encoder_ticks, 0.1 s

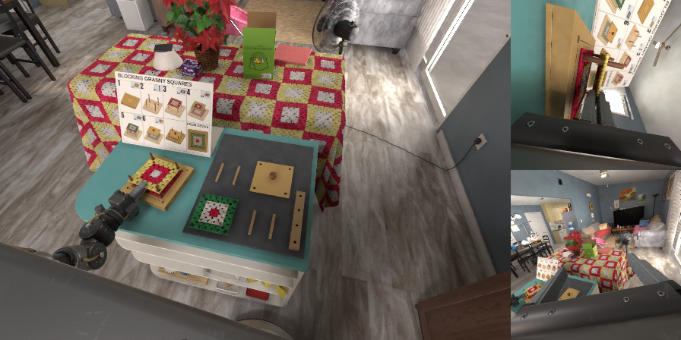R joints -1 63 50 131 -57 6 -88, 466 -424 1402, 86 50 -7, 51 -86 6, 110. L joints 3 46 -55 52 51 26 -16, 487 543 863, 99 -12 -9, 9 -2 100, 5. Torso joints 896. Base. Camera 123 20 1585, 59 17 -79, 27 -96 0
2038,2768,2616,3539,1396,2111,1047,110,2085,2576,1421,2641,2625,2341,1872,5,896,0,0,2048

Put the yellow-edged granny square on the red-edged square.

2038,2768,2616,3539,1396,2111,1047,110,2087,2585,1412,2651,2606,2325,1868,0,896,0,0,2048
